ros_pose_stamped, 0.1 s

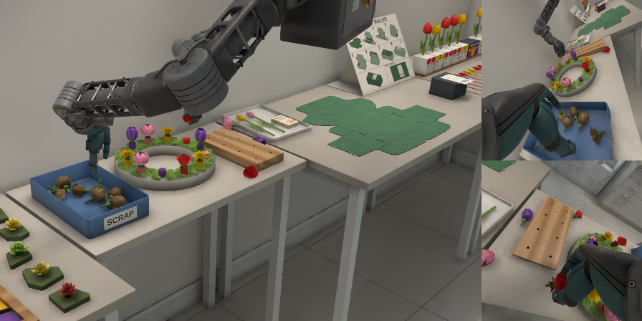R 473 -147 97, 35 -20 -91, -79 47 -41, 17, tips 15 24 124, 15 69 125, 6 44 66, -10 42 59. L 418 398 166, 0 -1 -100, -32 95 -1, 48, tips 15 -4 124, 15 -89 125, 6 -44 74, -10 -41 66. Base. Camera -508 1560 866, 38 -82 -43, -90 -44 4
right_pose: {position: {x: 0.4725, y: -0.1473, z: 0.0971}, orientation: {x: -0.484, y: 0.850, z: -0.179, w: 0.106}}
right_gripper: {position: 0.0170}
right_thumb: {thumb_x: 0.0150, thumb_y: 0.0241, thumb_z: 0.1239}
right_index: {index_x: 0.0153, index_y: 0.0686, index_z: 0.1250}
right_middle: {middle_x: 0.0065, middle_y: 0.0437, middle_z: 0.0662}
right_ring: {ring_x: -0.0099, ring_y: 0.0416, ring_z: 0.0586}
left_pose: {position: {x: 0.4179, y: 0.3983, z: 0.1662}, orientation: {x: -0.161, y: 0.987, z: -0.003, w: 0.000}}
left_gripper: {position: 0.0477}
left_thumb: {thumb_x: 0.0148, thumb_y: -0.0037, thumb_z: 0.1243}
left_index: {index_x: 0.0151, index_y: -0.0892, index_z: 0.1250}
left_middle: {middle_x: 0.0064, middle_y: -0.0436, middle_z: 0.0739}
left_ring: {ring_x: -0.0098, ring_y: -0.0405, ring_z: 0.0656}
base: {forward: 0.0000, left: 0.0000, turn_left: 0.000}

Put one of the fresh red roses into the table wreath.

right_pose: {position: {x: 0.4665, y: -0.1336, z: 0.1010}, orientation: {x: -0.411, y: 0.890, z: -0.148, w: 0.129}}
right_gripper: {position: 0.0024}
right_thumb: {thumb_x: 0.0154, thumb_y: 0.0290, thumb_z: 0.1231}
right_index: {index_x: 0.0159, index_y: 0.0642, index_z: 0.1241}
right_middle: {middle_x: 0.0064, middle_y: 0.0437, middle_z: 0.0666}
right_ring: {ring_x: -0.0099, ring_y: 0.0416, ring_z: 0.0588}
left_pose: {position: {x: 0.4179, y: 0.3981, z: 0.1665}, orientation: {x: -0.161, y: 0.987, z: -0.003, w: 0.000}}
left_gripper: {position: 0.0476}
left_thumb: {thumb_x: 0.0148, thumb_y: -0.0033, thumb_z: 0.1243}
left_index: {index_x: 0.0152, index_y: -0.0899, index_z: 0.1257}
left_middle: {middle_x: 0.0065, middle_y: -0.0436, middle_z: 0.0738}
left_ring: {ring_x: -0.0098, ring_y: -0.0402, ring_z: 0.0654}
